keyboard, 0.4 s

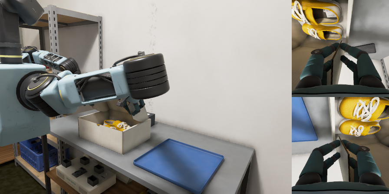R -44 243 835, 11 85 52, -86 -18 47, 0, tips 19 -6 130, 19 8 131, -19 8 131, -19 -6 130. L -276 245 988, 43 85 30, -78 18 60, 0, tips 19 6 130, 19 -8 131, -19 -7 131, -19 6 130. Base. Camera 426, 1 21 98, 100 -3 0

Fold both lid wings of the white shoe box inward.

R> z15 thumb 0 -17 2 index 0 21 5 middle 0 22 5 ring 0 -20 4
